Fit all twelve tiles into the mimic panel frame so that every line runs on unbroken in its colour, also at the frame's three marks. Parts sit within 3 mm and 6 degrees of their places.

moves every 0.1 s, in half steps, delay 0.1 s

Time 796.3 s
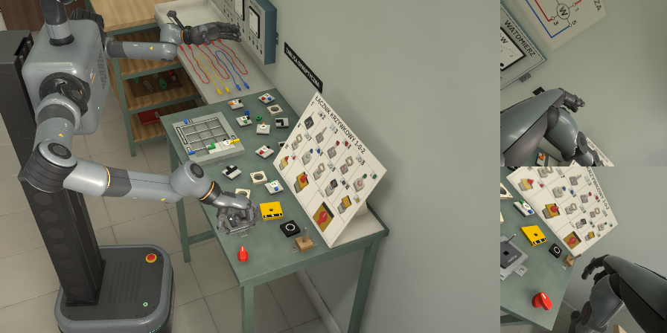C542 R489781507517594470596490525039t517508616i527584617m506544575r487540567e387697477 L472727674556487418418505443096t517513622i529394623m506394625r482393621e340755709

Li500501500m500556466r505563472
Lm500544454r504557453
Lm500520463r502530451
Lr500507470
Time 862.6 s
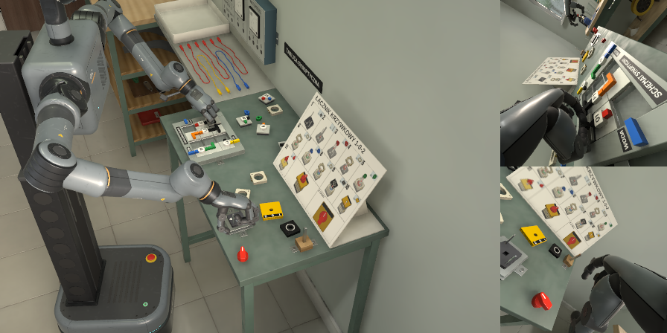C542 R489781507517594470596490525039t517508616i527584617m506544575r487540567e387697477 L459809665543590510440520578000t517466607i525445609m506455567r487458560e363730728

L500508500
L500510500
hold
hold
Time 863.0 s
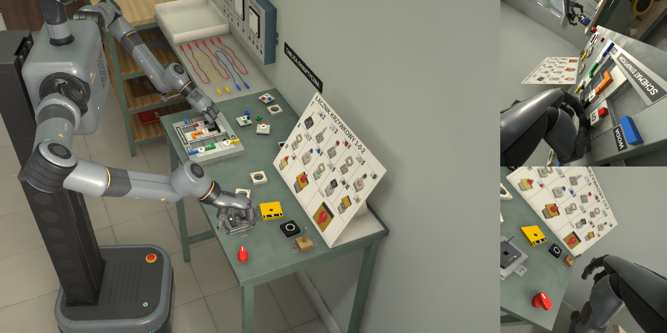C542 R489781507517594470596490525039t517508616i527584617m506544575r487540567e387697477 L459811665543590510440520578000t516466607i525445609m506455567r487458560e363732727

Lt501498500
Lt500499500i500501500
Lt500501500i500499500
Lt500502500i500498500
Lt500503500i500498500
Lt500503500i500497500
Lt500504500
hold
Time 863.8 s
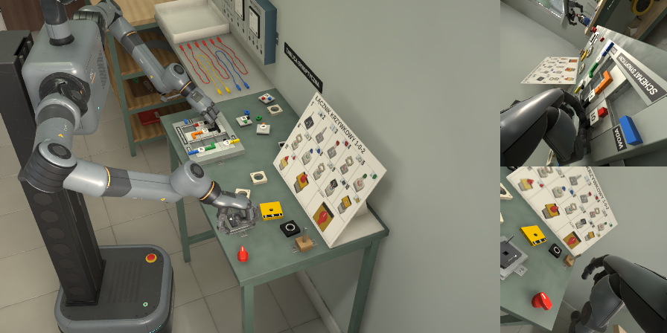C542 R489781507517594470596490525039t517508616i527584617m506544575r487540567e387697477 L459811665543590510440520578002t516467607i525443609m506455567r487458560e363732727

Lt501504501i500499500
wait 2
L499500502
L499496502
L500488500
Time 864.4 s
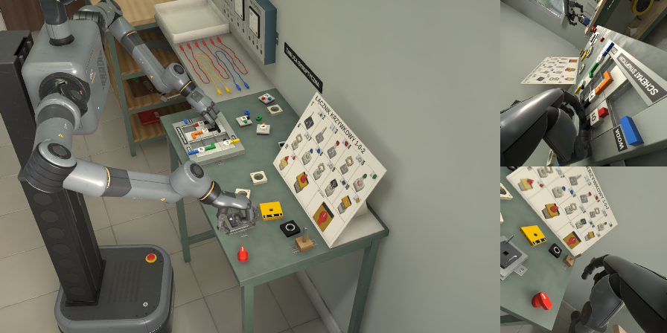C542 R489781507517594470596490525039t517508616i527584617m506544575r487540567e387697477 L459811665543590510440520578006t516471607i525441609m506455567r487458560e363732727

L504476502500498500500t500500501i500499500m500500501r500500501
L515462511500492500500t500497500i500498500m500501504r500501504
L529456522502484501500t500501500i500495500m500500505r500501505
L548462533502474501500t500507500i501490500m500500505r500501505
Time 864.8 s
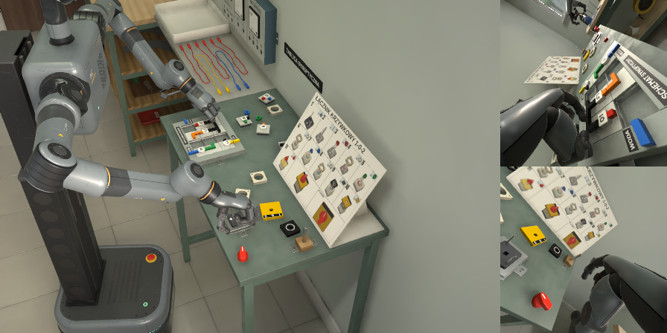C542 R489781507517594470596490525039t517508616i527584617m506544575r487540567e387697477 L461806666542590511438520576007t517471608i525440609m506456568r487458561e364727728

L563472545504468502500t500508501i501491500m500500504
L569482552504464502500
L570488552504462502500t500502500i500497500m500500502r500500501
L569492552504464502500
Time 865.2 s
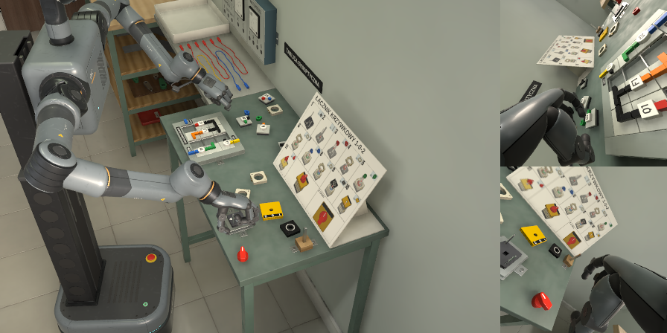C542 R489781507517594470596490525039t517508616i527584617m506544575r487540567e387697477 L473800676537590522422518560018t517478608i526430609m506456574r487459566e372724729

L569494552504464502500m500500501e544518490
L569498552504462502500
L569500550504462502500
L569504550503464503500
